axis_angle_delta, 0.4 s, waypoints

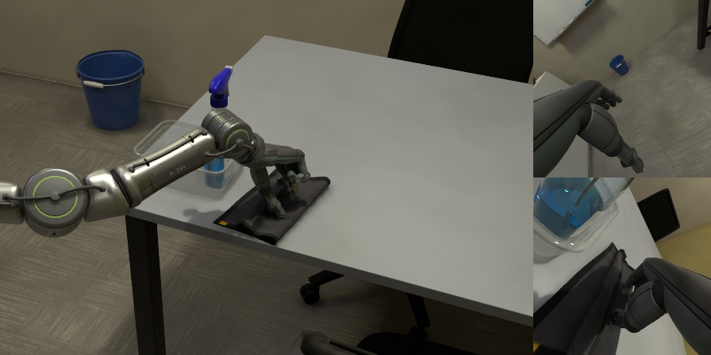R 657 -926 771, -5 -40 -92, 99 -16 2, 24, tips 17 27 148, 17 84 149, 8 52 88, -12 48 78, -26 46 71. L 729 265 758, 0 0 -100, -100 0 0, 114, tips 18 13 147, 25 -124 148, 5 -124 149, -15 -125 145, -33 -123 122. Camera -574 -1288 1694, 79 26 -56, 33 -94 2

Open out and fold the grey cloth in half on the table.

right position: 2.1 -0.3 -0.2; rotation: -0.67 0.01 0.74 7.8; gripper: 2.3; thumb: 0.1 0.1 0.0; index: 0.1 0.1 0.0; middle: 0.0 0.0 0.0; ring: 0.0 0.0 0.0; little: 0.1 0.0 0.0
left position: 0.0 0.0 0.0
